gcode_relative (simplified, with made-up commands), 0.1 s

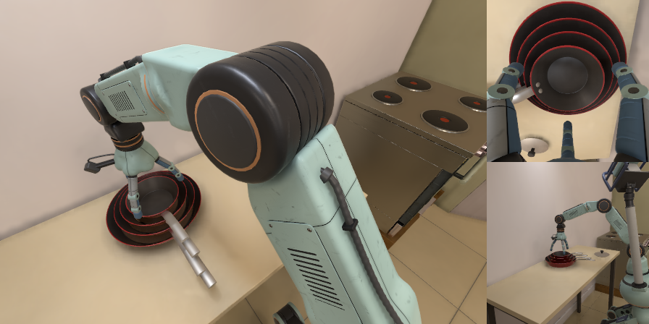R 503 141 112, 0 0 -100, 79 -62 0, 142, tips 0 -81 147, 71 40 147, -71 40 147. Base. Camera 47 162 571, 59 -42 -69, -58 -81 0

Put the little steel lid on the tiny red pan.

G91 G1 X-0.9 Y-1.2 Z3.5 A0.0 B0.0 C0.0 S141.4
M100 (thumb) 0.0 6.4 0.0
M100 (index) -5.0 -2.2 -0.1
M100 (middle) 4.9 -2.5 0.0
